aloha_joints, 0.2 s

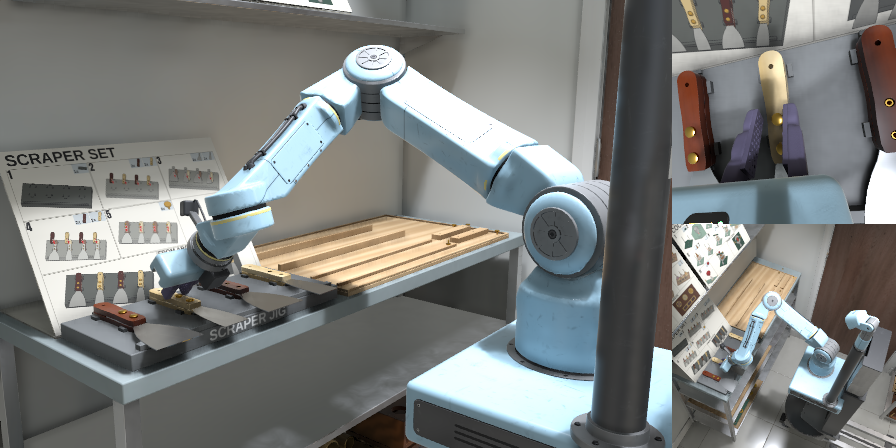R joints 11 61 63 116 -144 79 -84, 582 242 58, 71 1 -71, 0 -100 -1, 21. Torso joints 523. Base. Camera -248 843 363, 64 -74 -20, -76 -65 0
[0.189, 1.057, 1.101, 2.033, -2.507, 1.384, -1.474, 0.30, 0.523, 0.000, 0.000, 0.000]

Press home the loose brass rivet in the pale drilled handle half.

[0.199, 1.042, 1.110, 2.035, -2.490, 1.376, -1.482, 0.30, 0.523, 0.000, 0.000, 0.000]
